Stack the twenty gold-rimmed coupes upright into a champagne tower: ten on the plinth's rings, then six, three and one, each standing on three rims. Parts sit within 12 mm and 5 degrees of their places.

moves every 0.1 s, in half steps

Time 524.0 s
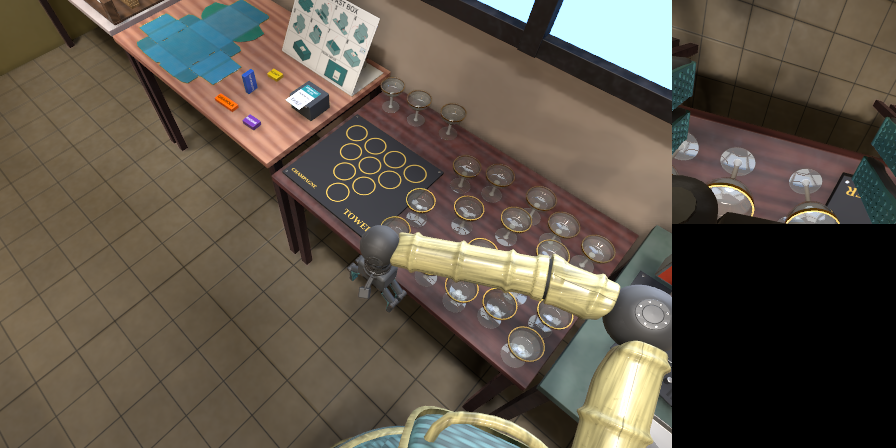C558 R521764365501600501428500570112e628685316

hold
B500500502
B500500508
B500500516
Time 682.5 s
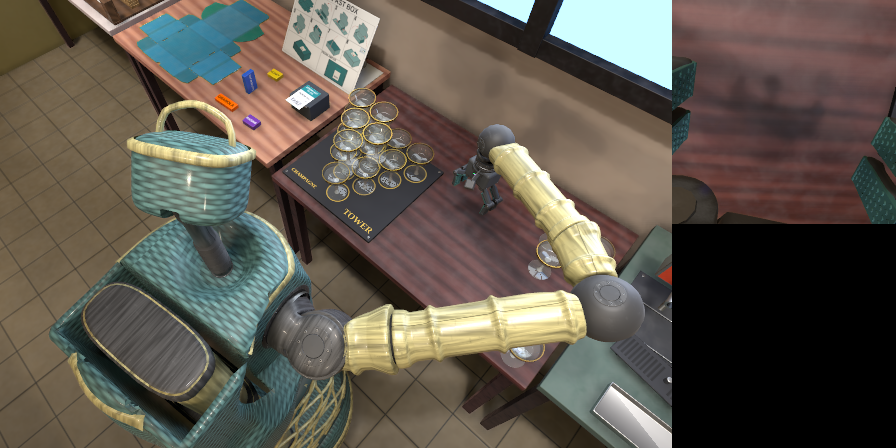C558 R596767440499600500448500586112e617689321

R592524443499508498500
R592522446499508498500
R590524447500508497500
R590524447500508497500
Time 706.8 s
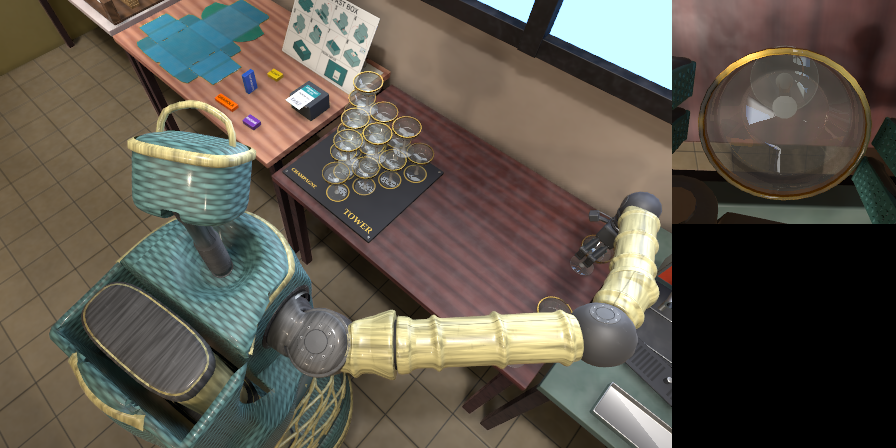C558 R689797408500600500586500551112e619704316

R497498500500502500460
R499498498500500500460
R498498501500498500460
R498500501500500500490
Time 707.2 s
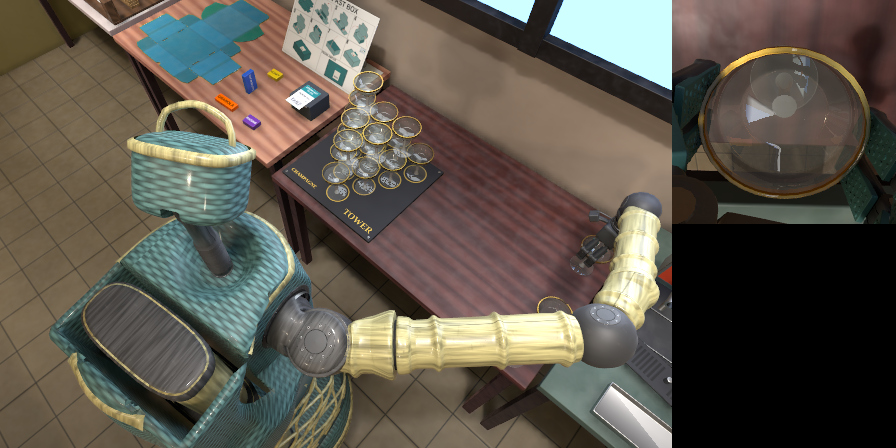C558 R689796407500600500586500551091e619704315

R498500501500500500490
R498498501500500500490
R498484501
R498466501
R489440506
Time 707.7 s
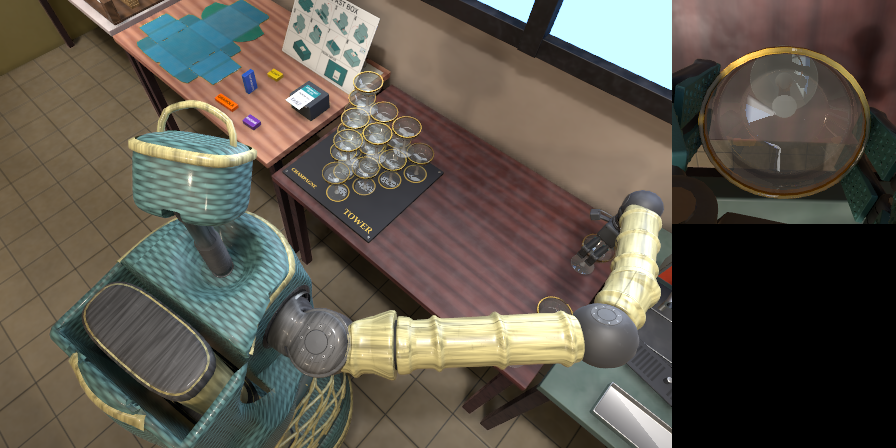C558 R689794408500600500586500551091e619703315

R475418514
R454412525500502500500
R432418536500504500500
R418430544
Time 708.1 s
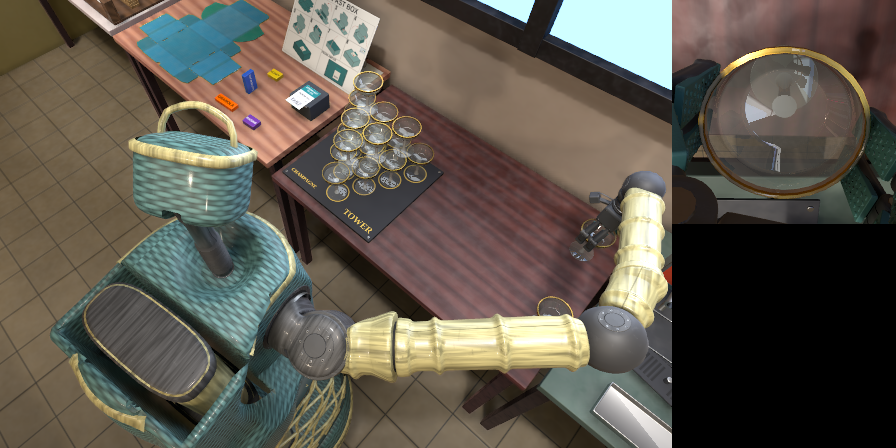C558 R680777412500600501587499550090e618695311

R410440550498504501500
R407450552
R407456552498504501500
R404460552500504503500e495480514
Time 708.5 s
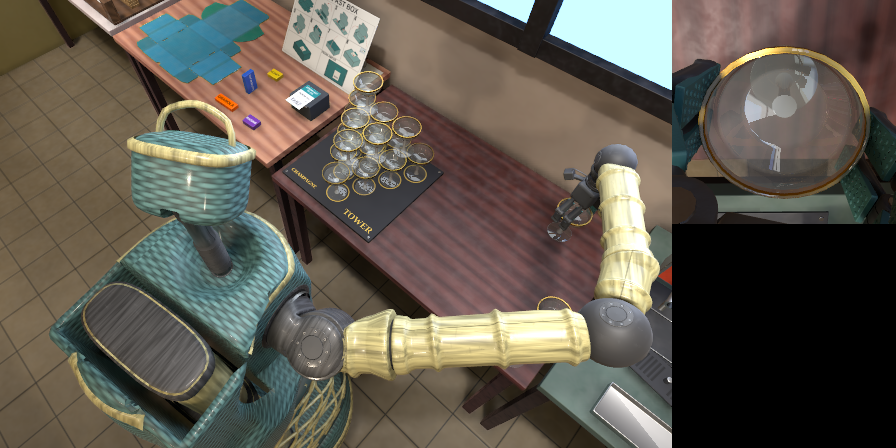C558 R664767421501600500588499548090e616689312

R402462553501504502500
R399466556501504502500
R399466556498504501500
R401466554498504501500
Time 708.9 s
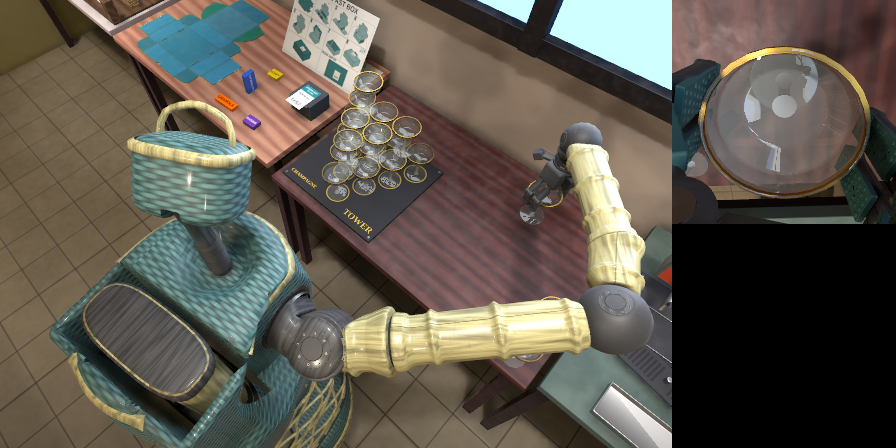C558 R643759432500600500590500545090e615683317

R402466553500504500500
R402466553501504502500
R402466553501504502500
R402466556
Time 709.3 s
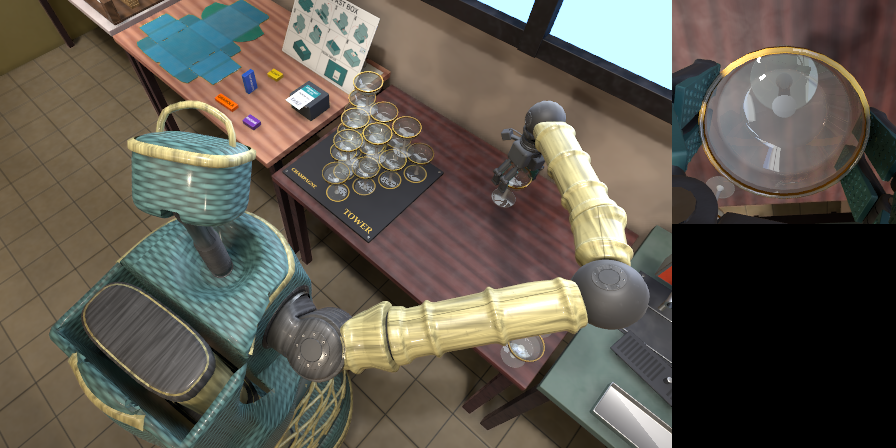C558 R620752445500600500591500541090e612676326

R402468553500504500500
R401466554
R401466554500504500500
R401466554500504503500
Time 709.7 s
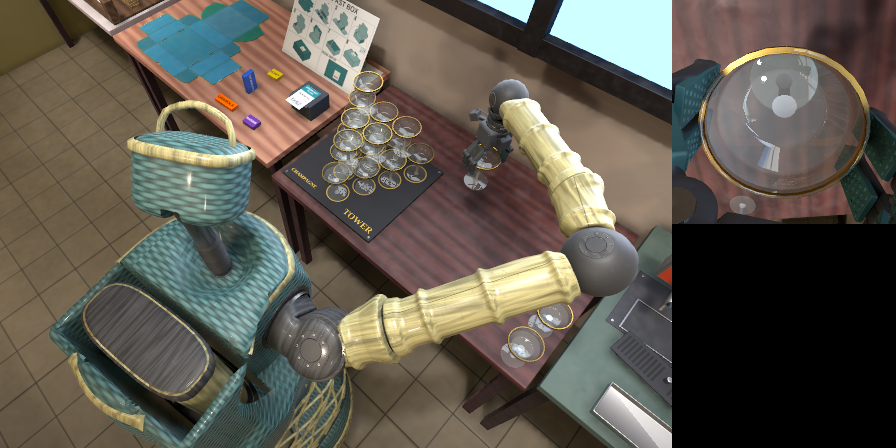C558 R599745456501600500592499539090e608668338

R402468553500504503500e477474560
R404466552500504500500e474474559
R404466552500504500500
R401466554500504500500
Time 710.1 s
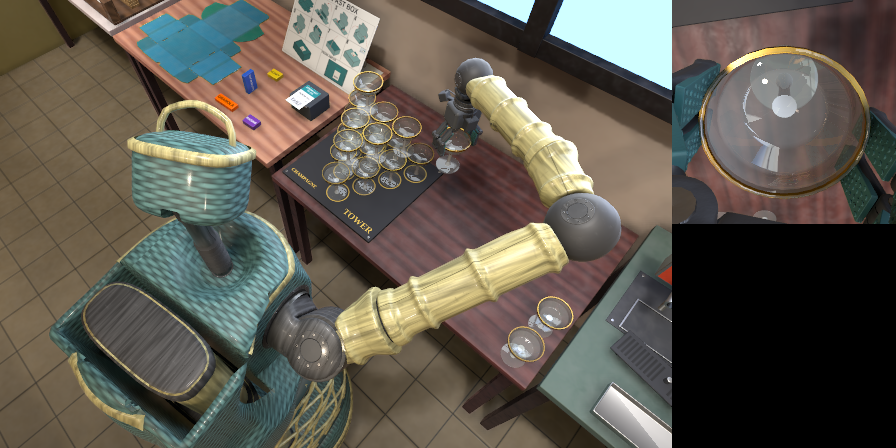C558 R578738467500600499593500536090e602662351

R401466554501504502500
R402468553501504502500
R404468552500504500500
R404468552500504500500
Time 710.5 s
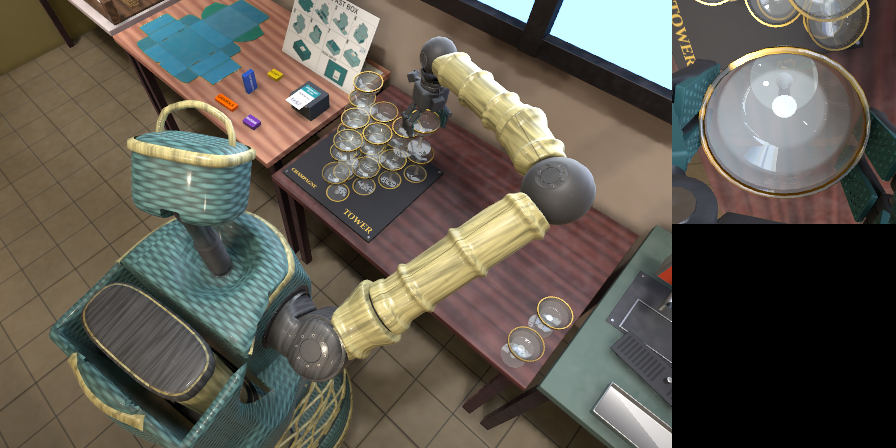C558 R559732478500600500594500533090e592655366

R402468553500504500500
R402470553501504502500
R402474553501504502500
R401480554500504500500
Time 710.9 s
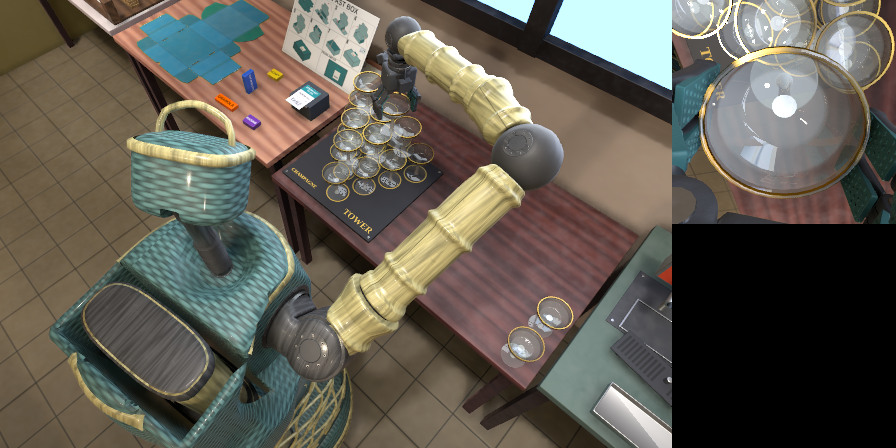C558 R539726489500600499595500530090e581650380

R402488553502504499500
R413502548
R429516538501502502500
R458526524
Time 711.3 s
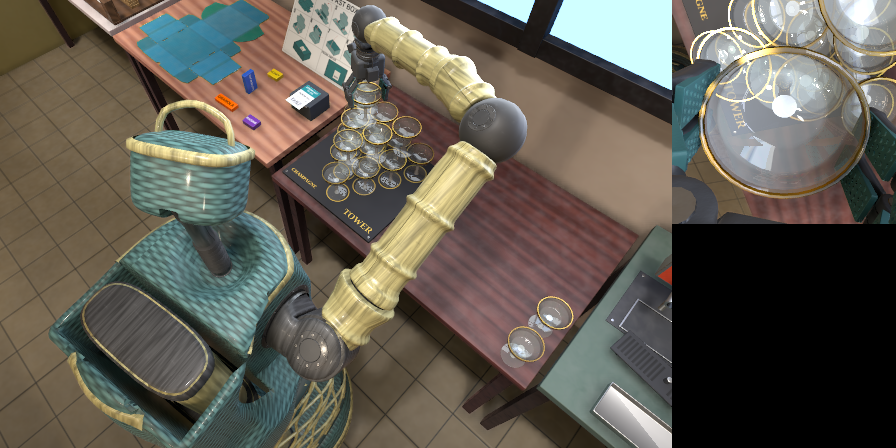C558 R519725499500600500596500528090e569649393

R480528510500502500500
R494516502
R499504498
hold
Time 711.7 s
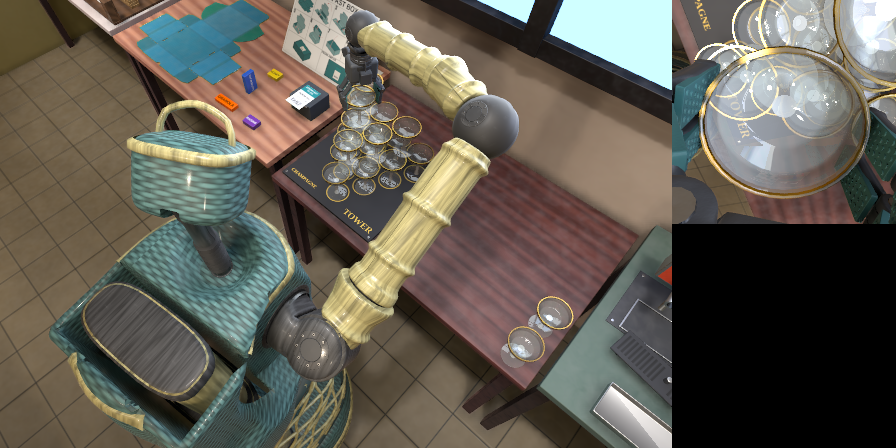C558 R515730502500600500596500527090e567651396

hold
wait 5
R502506499
R503514498503500500500
R503522498
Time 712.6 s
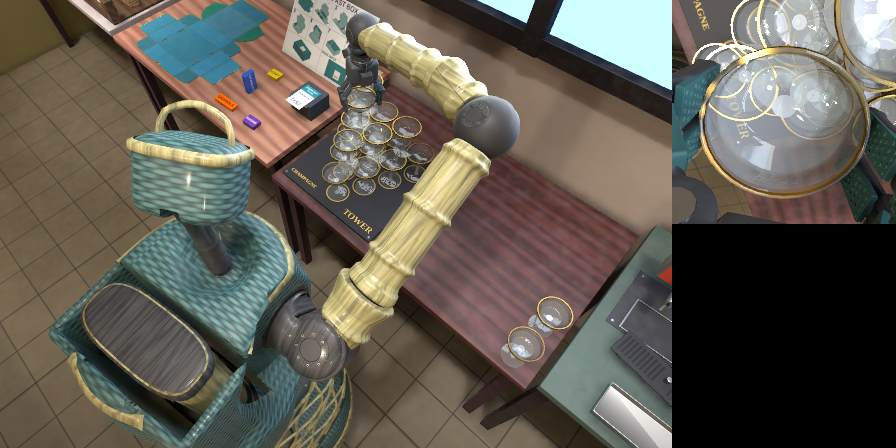C558 R515731502500600500596500527090e568651395

R502524499
R498524501
R498520501
R500512500
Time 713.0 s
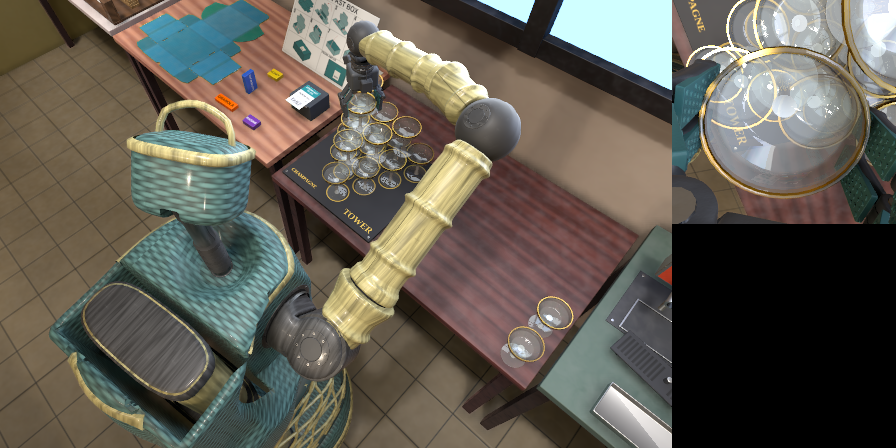C558 R515736502500600501596500527090e569653396

R502506499500500500521
R499502498
hold
hold
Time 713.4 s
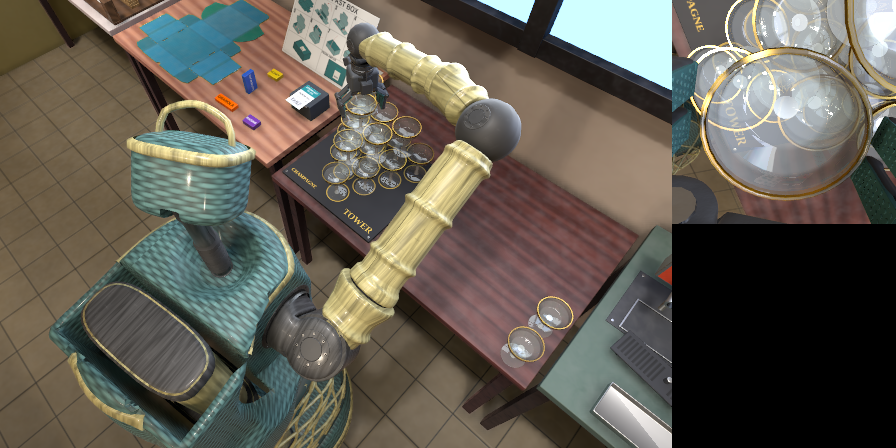C558 R515737501500600501596500527112e569653396

hold
hold
R500484500
R502468499
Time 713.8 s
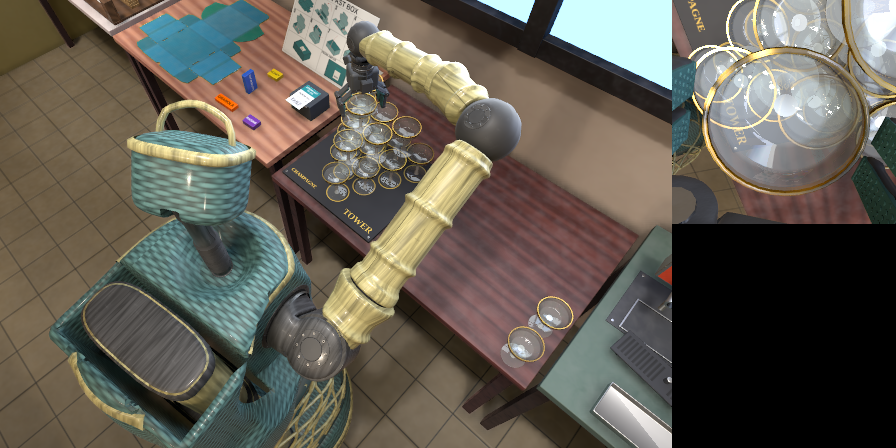C558 R515736501500600501596500527112e569653396

R505450494
R512442483
R531448464500498500500
R549464446500496500500
